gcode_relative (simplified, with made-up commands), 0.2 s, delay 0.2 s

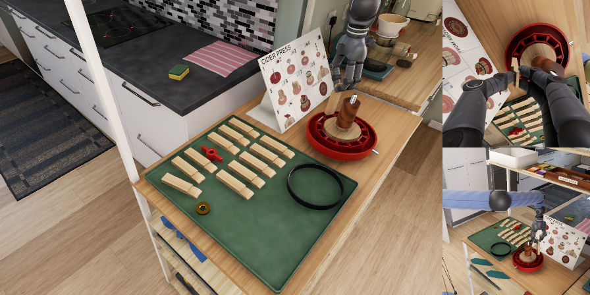R 813 -520 202, 0 -1 -100, -96 27 0, 5, tips 0 -15 176, 15 12 178, -15 13 177. Base. Camera 295 295 736, 61 -38 -69, -53 -85 -1

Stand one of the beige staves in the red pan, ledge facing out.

G91 G1 X-1.1 Y-1.1 Z-3.1 A0.4 B0.8 C0.0 S0.0
